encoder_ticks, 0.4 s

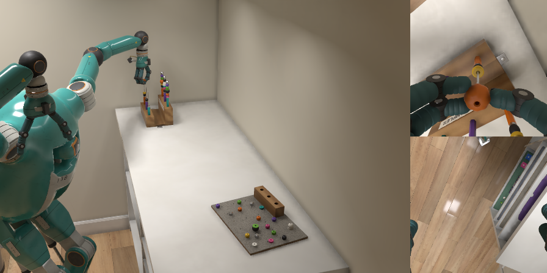R joints 170 100 -92 121 140 -115 4, 278 -284 1166, -1 0 -100, 47 88 0, 126, tips 0 -75 146, 12 74 147, -12 74 147. L joints 117 138 -101 53 -78 95 24, 100 805 971, 1 0 -100, 9 100 0, 15, tips 0 17 129, 12 -15 130, -12 -14 131. Torso joints 394. Base. Camera 1084 -1329 1772, -26 86 -43, 96 29 0
3983,3184,1006,3428,3638,735,2091,126,0,-75,146,12,74,147,-12,74,147,3377,3620,895,2651,1165,3134,2321,15,0,17,129,12,-15,130,-12,-14,131,394,0,0,2048

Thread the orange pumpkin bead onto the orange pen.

3983,3184,1006,3428,3639,735,2091,126,0,-75,146,12,74,147,-12,74,147,3383,3624,883,2658,1167,3125,2323,0,0,15,128,12,-12,129,-12,-12,130,394,0,0,2048
